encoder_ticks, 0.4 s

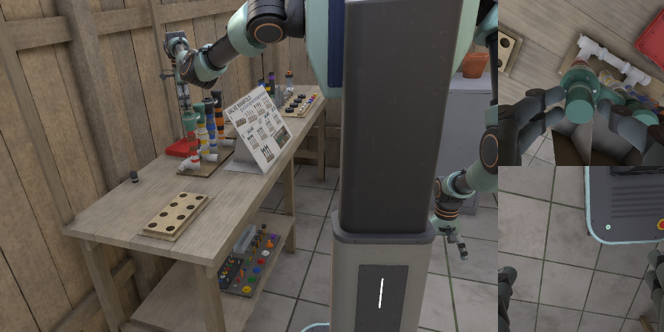R joints -40 0 92 0 -52 -90, 119 -235 685, 0 0 -100, 0 100 0, 126, tips 0 -75 146, 12 74 147, -12 74 147. L joints 44 44 54 32 -105 167, 528 610 1078, 0 -1 -100, 98 21 0, 32, tips 0 25 145, 12 -24 147, -12 -24 147. Torso joints 853. Base. Camera -798 179 1451, 89 14 -43, 12 -99 -8
1595,2046,3093,2047,1457,1021,126,0,-75,146,12,74,147,-12,74,147,2549,2553,2657,2409,858,3948,32,0,25,145,12,-24,147,-12,-24,147,853,0,0,2048

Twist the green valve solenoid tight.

1595,2046,3093,2047,1457,1021,126,0,-75,146,12,74,147,-12,74,147,2557,2549,2646,2402,860,3914,20,0,19,145,12,-17,147,-12,-18,147,853,0,0,2048
